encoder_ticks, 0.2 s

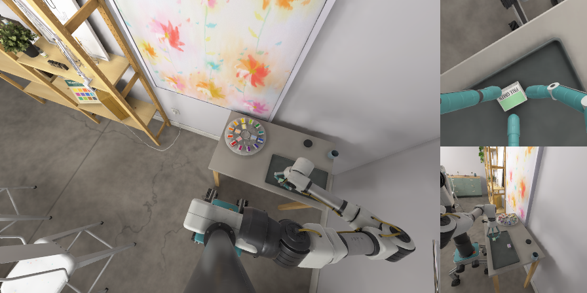R joints 53 74 -88 139 57 -77 42, 342 -282 41, 0 0 -100, 89 46 0, 35, tips 0 -24 199, 21 12 199, -21 12 199. Torso joints 429. Base. Camera 34 7 1129, 34 12 -93, 31 -95 -1
2648,2885,1048,3629,2692,1174,2524,35,0,-24,199,21,12,199,-21,12,199,429,0,0,2048

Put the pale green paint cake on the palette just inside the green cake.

2637,2879,1042,3619,2676,1183,2526,35,0,-23,199,21,12,199,-20,12,199,429,0,0,2048
